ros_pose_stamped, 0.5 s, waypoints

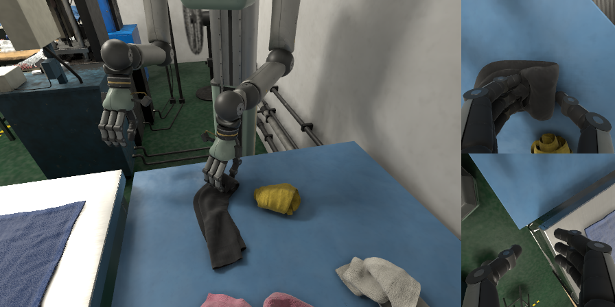R 525 -126 981, 37 6 -93, 92 14 37, 50, tips 0 -35 145, 23 32 146, 0 33 147, -23 33 146. L 479 174 864, 19 -2 -98, -90 39 -18, 51, tips 0 35 145, 23 -34 147, 0 -34 146, -23 -34 147. Base. Camera 959 381 1378, -73 -28 -62, -34 94 -2
right_pose: {position: {x: 0.5246, y: -0.1259, z: 0.9813}, orientation: {x: 0.638, y: 0.746, z: 0.145, w: 0.121}}
right_gripper: {position: 0.0496}
right_thumb: {thumb_x: 0.0000, thumb_y: -0.0345, thumb_z: 0.1453}
right_index: {index_x: 0.0230, index_y: 0.0323, index_z: 0.1463}
right_middle: {middle_x: 0.0000, middle_y: 0.0328, middle_z: 0.1466}
right_ring: {ring_x: -0.0230, ring_y: 0.0333, ring_z: 0.1464}
left_pose: {position: {x: 0.4792, y: 0.1736, z: 0.8644}, orientation: {x: -0.551, y: 0.829, z: -0.062, w: 0.072}}
left_gripper: {position: 0.0514}
left_thumb: {thumb_x: 0.0000, thumb_y: 0.0352, thumb_z: 0.1449}
left_index: {index_x: 0.0230, index_y: -0.0345, index_z: 0.1468}
left_middle: {middle_x: 0.0000, middle_y: -0.0339, middle_z: 0.1465}
left_ring: {ring_x: -0.0230, ring_y: -0.0340, ring_z: 0.1469}
base: {forward: 0.0000, left: 0.0000, turn_left: 0.000}

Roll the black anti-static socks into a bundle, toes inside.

right_pose: {position: {x: 0.5248, y: -0.1258, z: 0.9814}, orientation: {x: 0.638, y: 0.746, z: 0.145, w: 0.121}}
right_gripper: {position: 0.0500}
right_thumb: {thumb_x: 0.0000, thumb_y: -0.0350, thumb_z: 0.1450}
right_index: {index_x: 0.0230, index_y: 0.0330, index_z: 0.1462}
right_middle: {middle_x: 0.0000, middle_y: 0.0330, middle_z: 0.1464}
right_ring: {ring_x: -0.0230, ring_y: 0.0334, ring_z: 0.1463}
left_pose: {position: {x: 0.4830, y: 0.1718, z: 0.8633}, orientation: {x: -0.550, y: 0.828, z: -0.074, w: 0.084}}
left_gripper: {position: 0.0181}
left_thumb: {thumb_x: 0.0000, thumb_y: 0.0176, thumb_z: 0.1450}
left_index: {index_x: 0.0230, index_y: -0.0158, index_z: 0.1469}
left_middle: {middle_x: 0.0000, middle_y: -0.0154, middle_z: 0.1466}
left_ring: {ring_x: -0.0230, ring_y: -0.0150, ring_z: 0.1469}
